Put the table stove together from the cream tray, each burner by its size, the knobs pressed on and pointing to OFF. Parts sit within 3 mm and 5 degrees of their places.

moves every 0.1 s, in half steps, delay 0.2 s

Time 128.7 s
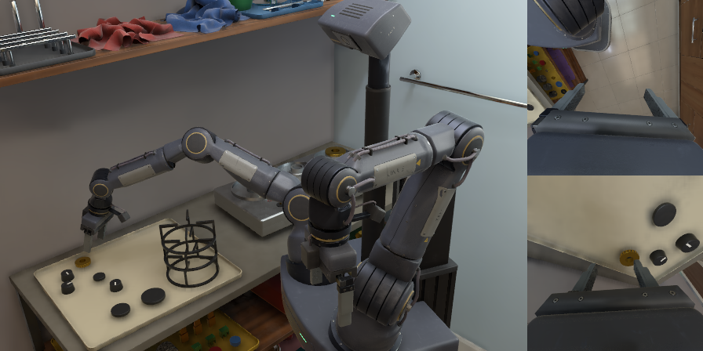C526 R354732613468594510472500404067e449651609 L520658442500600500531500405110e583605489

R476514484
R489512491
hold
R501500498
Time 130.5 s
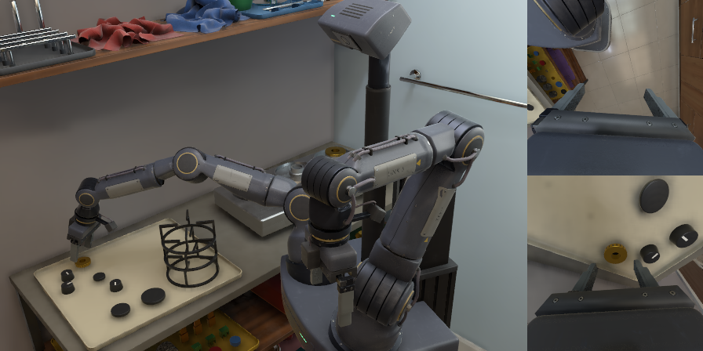C526 R346736608467594509473500404067e442662602 L520658442500600500531500405110e583605489

R501530498
R503522499
R502508501
R502500501
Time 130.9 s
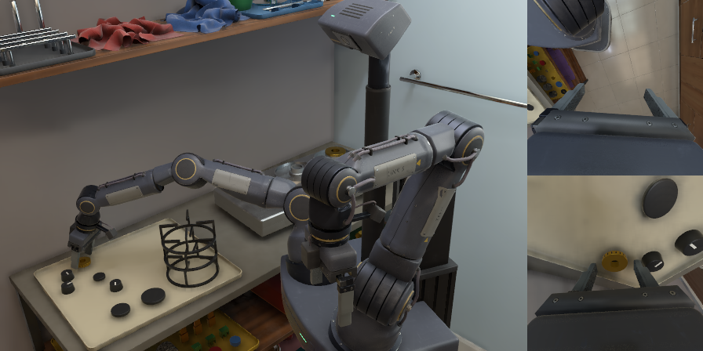C526 R346743608468594509473500404067e441666601 L520658442500600500531500405110e583605489

hold
R503498499502500501469
hold
hold
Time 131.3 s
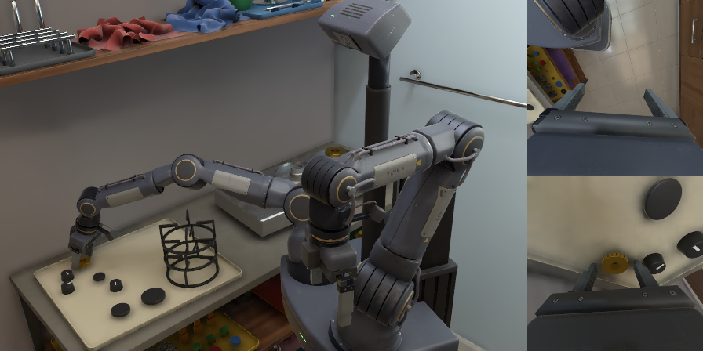C526 R346744608467594509473500404067e441667601 L520658442500600500531500405110e583605489

hold
hold
hold
hold
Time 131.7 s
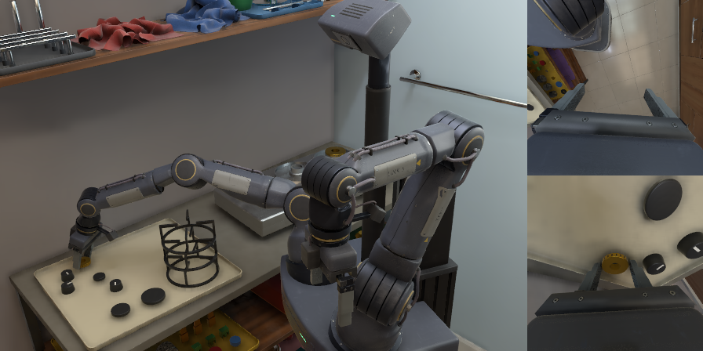C526 R346744608467594510473500404047e441667601 L520658442500600500531500405110e583605489

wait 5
R504480501
R507462503
R522450511499502502500e518454525
R539452520498506499500e531442536
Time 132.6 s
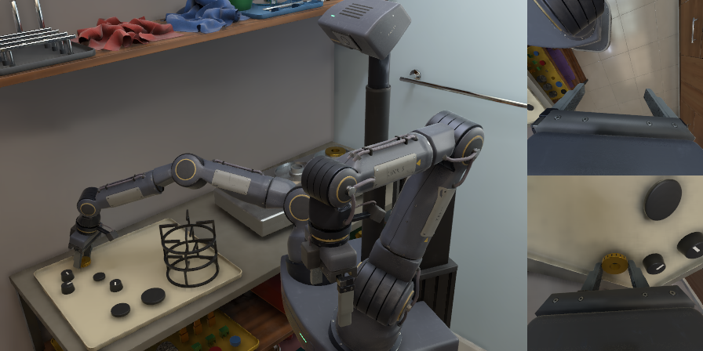C526 R346743608467594510473501404047e441666601 L520658442500600500531500405110e583605489

R561452535500510500500
R576460546500512500500
R587466552500514500500
R590470554500518500500
